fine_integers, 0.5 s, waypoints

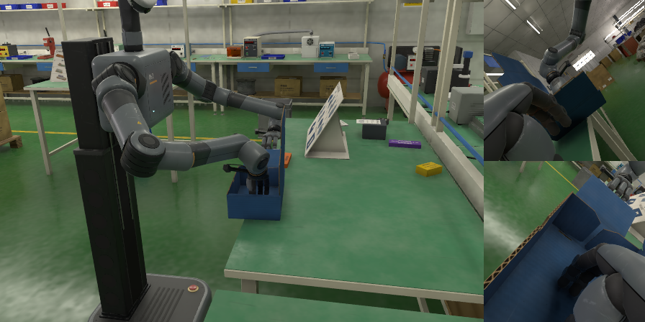R 461 -73 799, 0 1 -100, -2 100 1, 53, tips 17 12 124, 27 81 125, 6 81 125, -16 81 121. L 456 276 826, 0 -62 -79, 2 79 -62, 52, tips 16 -12 123, 27 -80 125, 6 -81 125, -16 -81 121. Base. Camera 666 -1320 1413, -18 92 -35, 98 19 -2
46105,-7324,79904,-280,31367,109,5253,1688,1208,12358,2665,8099,12488,560,8123,12471,-1560,8065,12104,45551,27584,82617,237,29592,-10242,5201,1647,-1228,12329,2661,-8050,12473,560,-8108,12482,-1560,-8068,12121,0,0,0

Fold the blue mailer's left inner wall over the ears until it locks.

46034,-7434,79254,-291,31371,260,5202,1686,1296,12373,2673,8126,12488,560,8134,12472,-1535,8087,12106,45659,24317,82492,232,29605,-10244,5242,1623,-1164,12314,2691,-8021,12478,560,-8129,12486,-1578,-8052,12109,3,0,3
